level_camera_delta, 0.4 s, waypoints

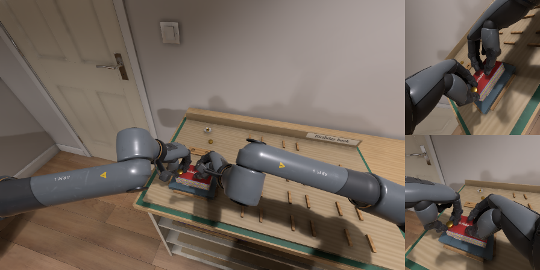R -12 465 325, -59 79 16, 26 0 96, 14, tips 17 32 124, 25 62 124, 6 62 125, -13 40 66. L -73 470 331, 0 100 0, -62 0 -78, 14, tips 15 -29 124, 25 -59 125, 6 -59 125, -13 -40 67. Base. Camera 558, 0 68 73, 100 0 0

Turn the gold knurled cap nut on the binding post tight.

R500503500499500500501t500500500i500500500m500503502r500500501 L499501500500576501486t503476493i499509496m500509495r500500495 B500500500
